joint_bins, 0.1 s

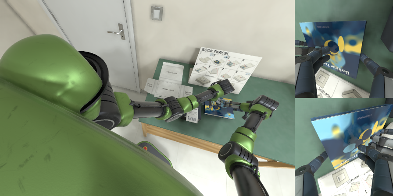R joints 3 36 62 -5 -77 -110, 731 -193 68, 11 53 -84, -43 79 45, 73, tips 0 -48 145, 12 43 146, -12 43 146. L joints -27 40 55 -13 -103 -41, 668 -77 62, 25 -37 -90, -33 84 -44, 73, tips 0 48 145, 12 -42 147, -12 -42 147. Torso joints 621. Base. Camera 87 41 809, 37 32 -87, 65 -76 0

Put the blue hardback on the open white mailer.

128 128 128 128 128 128 116 128 128 128 128 128 128 128 128 128 128 128 128 128 128 128 116 128 128 128 128 128 128 128 128 128 128 128 128 128
